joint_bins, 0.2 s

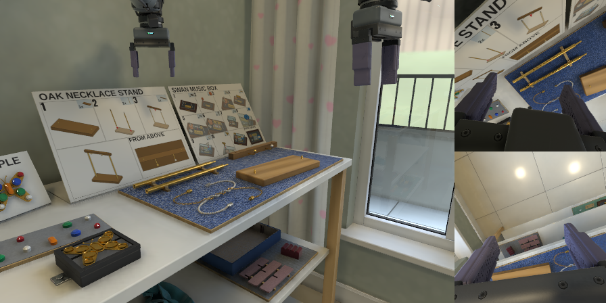R joints -54 24 -19 135 20 -82 -22, 95 -231 1098, -7 -5 -100, -55 83 0, 94. L joints 6 0 -1 93 1 -99 0, 469 238 1111, 0 0 -100, 0 -100 0, 94. Torso joints 781. Base. Camera -495 109 1108, 97 -9 -24, -9 -100 0

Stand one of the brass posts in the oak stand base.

128 128 128 128 128 128 128 255 128 128 128 128 128 128 128 255 128 156 86 154
